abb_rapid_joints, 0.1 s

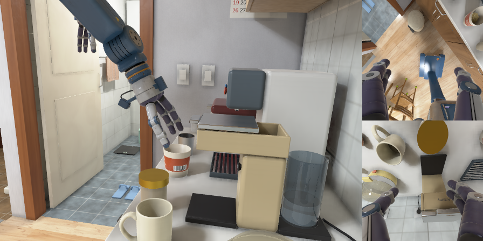R joints 157 7 111 -53 -32 -6, 579 -334 233, 35 -35 -87, 71 71 0, 99, tips 0 -59 146, 12 58 146, -12 58 146. L joints 161 0 73 0 -88 90, 547 225 433, 0 0 -100, 0 -100 0, 126, tips 0 75 145, 12 -74 147, -12 -74 147. Torso joints 748. Camera 245 -855 418, 56 80 -24, 82 -57 3
T_ROB_R: MoveAbsJ [157.3,6.7,111.1,-52.6,-32.2,-6.5], vmax, fine, tool0;
T_ROB_R: g_MoveTo 99.3;
T_ROB_R: Set_thumb [0.0,-58.7,145.6];
T_ROB_R: Set_index [11.5,57.9,146.4];
T_ROB_R: Set_middle [-11.5,57.5,146.4];
T_ROB_L: MoveAbsJ [161.5,0.1,73.0,0.0,-87.6,90.0], vmax, fine, tool0;
T_ROB_L: g_MoveTo 126.1;
T_ROB_L: Set_thumb [0.0,75.2,145.4];
T_ROB_L: Set_index [11.5,-74.1,146.5];
T_ROB_L: Set_middle [-11.5,-74.1,146.5];
Set_torso [748.2];

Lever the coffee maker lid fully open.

T_ROB_R: MoveAbsJ [157.6,7.1,111.3,-53.1,-32.4,-6.4], vmax, fine, tool0;
T_ROB_R: g_MoveTo 99.5;
T_ROB_R: Set_thumb [0.0,-58.9,145.5];
T_ROB_R: Set_index [11.5,57.9,146.2];
T_ROB_R: Set_middle [-11.5,57.9,146.3];
